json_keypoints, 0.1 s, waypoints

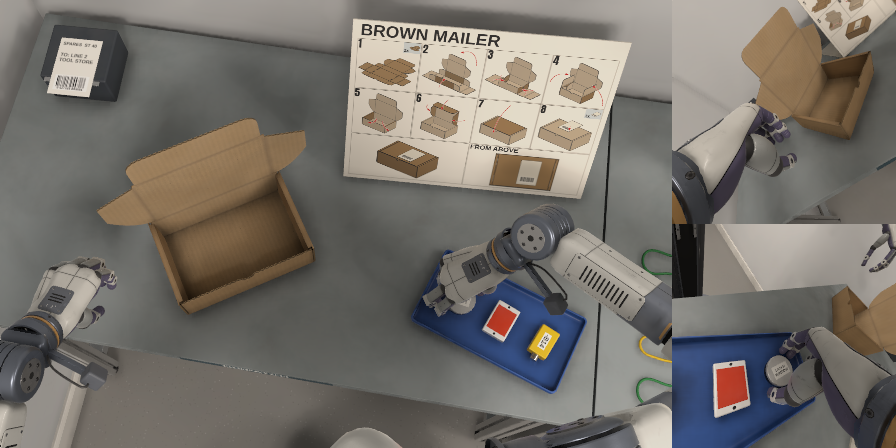R 361 -269 22, 0 0 -100, -5 100 0, 58, tips 15 10 125, 23 83 126, 6 84 125, -10 40 66, -22 39 59. L 494 268 159, 18 -12 -98, -82 53 -21, 26, tips 15 -26 125, 21 -67 126, 4 -67 125, -12 -68 122, -27 -70 109. Camera 129 4 1245, 32 -9 -94, -29 -96 -1
{"right": {"points": [361.5, -268.4, 141.8, 362.8, -307.7, 21.9, 359.2, -229.8, 21.7], "thumb": [14.9, 10.4, 124.7], "index": [23.4, 83.2, 125.7], "middle": [5.9, 83.5, 125.2], "ring": [-9.9, 40.3, 66.3], "little": [-21.6, 39.2, 59.2]}, "left": {"points": [472.6, 282.1, 275.9, 474.8, 280.6, 153.8, 512.7, 255.9, 163.5], "thumb": [14.7, -26.0, 124.6], "index": [20.5, -67.2, 125.8], "middle": [4.4, -67.3, 125.5], "ring": [-12.2, -67.8, 121.6], "little": [-27.3, -69.6, 109.0]}}

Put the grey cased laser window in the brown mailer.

{"right": {"points": [361.0, -268.4, 143.2, 362.0, -304.6, 23.3, 359.0, -233.0, 23.1], "thumb": [14.9, 15.4, 124.7], "index": [23.4, 79.2, 125.7], "middle": [5.9, 78.5, 125.2], "ring": [-10.0, 40.6, 65.5], "little": [-21.2, 39.3, 60.0]}, "left": {"points": [472.8, 281.0, 275.3, 474.9, 279.6, 153.1, 512.9, 254.8, 162.9], "thumb": [14.9, -26.3, 124.9], "index": [20.6, -68.0, 125.8], "middle": [4.4, -67.2, 125.5], "ring": [-12.2, -67.9, 121.5], "little": [-27.4, -68.8, 109.0]}}
